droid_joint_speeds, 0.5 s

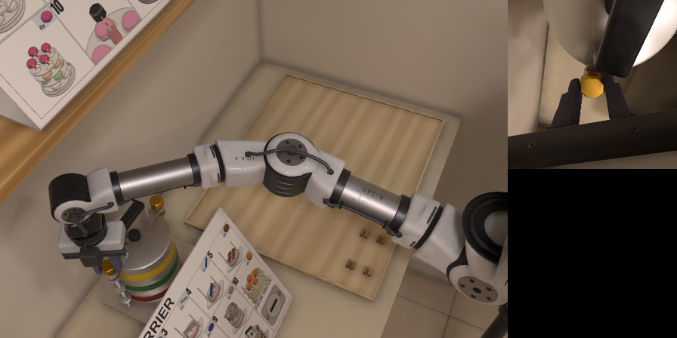R joints 5 102 -95 51 -78 94 106, 866 243 1046, 0 0 -100, -86 -51 0, 28. Torso joints 686. Base. Camera 338 536 1954, 33 -54 -78, -88 -47 -5

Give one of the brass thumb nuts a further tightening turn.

[0.00, 0.01, 0.00, 0.00, 0.00, 0.01, 0.00, 0.62, 0.000, 0.000, 0.000, 0.000]
